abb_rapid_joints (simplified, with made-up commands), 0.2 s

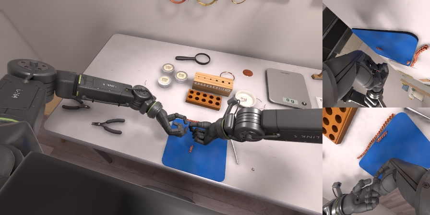R joints 91 40 -127 122 -108 20 -2, 382 -1 819, 5 97 -24, -2 -24 -97, 0, tips 15 35 90, 16 43 92, 6 38 53, -9 36 47, -18 35 43. L joints 67 45 -108 101 -16 42 -51, 386 -2 824, 26 -97 4, 84 24 48, 0, tips 14 -30 90, 15 -49 92, 6 -37 62, -8 -33 55, -18 -33 50. Torso joints 668. Camera 121 20 1324, 52 15 -84, 28 -96 0
T_ROB_R: MoveAbsJ [90.8,40.4,-126.6,121.6,-108.5,20.4,-1.8], v10, fine, tool0;
T_ROB_R: g_MoveTo 0.0;
T_ROB_R: Set_thumb [14.6,34.6,90.2];
T_ROB_R: Set_index [15.9,43.4,91.7];
T_ROB_R: Set_middle [5.6,37.5,52.7];
T_ROB_R: Set_ring [-8.9,35.9,47.2];
T_ROB_R: Set_little [-18.1,34.9,43.1];
T_ROB_L: MoveAbsJ [67.1,44.6,-107.6,100.9,-15.8,41.6,-51.0], v10, fine, tool0;
T_ROB_L: g_MoveTo 0.5;
T_ROB_L: Set_thumb [14.4,-30.0,90.3];
T_ROB_L: Set_index [15.4,-49.2,91.8];
T_ROB_L: Set_middle [5.5,-37.0,61.6];
T_ROB_L: Set_ring [-8.0,-33.5,55.1];
T_ROB_L: Set_little [-17.8,-33.0,49.7];
Set_torso [667.7];

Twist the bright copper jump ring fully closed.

T_ROB_R: MoveAbsJ [87.7,42.4,-124.3,117.7,-83.5,18.3,-31.9], v80, fine, tool0;
T_ROB_R: Set_thumb [15.8,41.4,86.8];
T_ROB_R: Set_index [17.9,34.6,85.7];
T_ROB_R: Set_ring [-8.6,35.7,47.3];
T_ROB_R: Set_little [-17.8,34.9,43.1];
T_ROB_L: MoveAbsJ [73.7,43.9,-112.3,104.0,-21.9,37.8,-46.7], v150, fine, tool0;
T_ROB_L: g_MoveTo 0.8;
T_ROB_L: Set_thumb [14.4,-30.1,90.3];
T_ROB_L: Set_index [15.5,-48.9,91.7];
T_ROB_L: Set_middle [5.5,-37.1,61.8];
T_ROB_L: Set_ring [-8.1,-33.5,54.9];
T_ROB_L: Set_little [-17.4,-33.1,49.2];
